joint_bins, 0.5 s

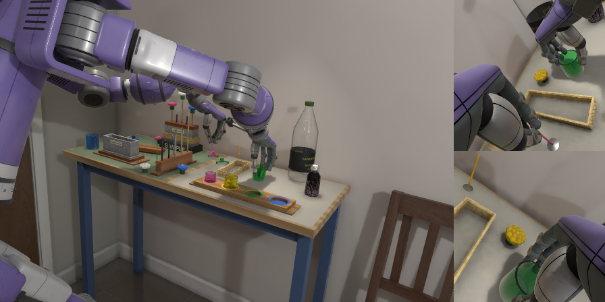R joints 100 43 -93 69 -124 39 -137, 663 -268 42, 0 0 -100, 100 1 0, 40, tips 15 18 125, 21 74 125, 4 73 126, -12 68 122. L joints 86 2 -55 66 39 -66 11, 621 -100 114, 0 0 -100, -78 62 0, 0, tips 15 -37 124, 21 -52 126, 4 -54 125, -12 -48 122. Torso joints 393. Base. Camera -348 -807 418, 80 54 -27, 57 -82 7

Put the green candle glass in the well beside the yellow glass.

152 139 123 149 140 146 127 62 129 136 126 127 123 127 128 124 126 128 128 128 129 128 128 129 128 127 128 0 128 128 128 128 128 128 128 128 128 128 128 128 127 128 128 128
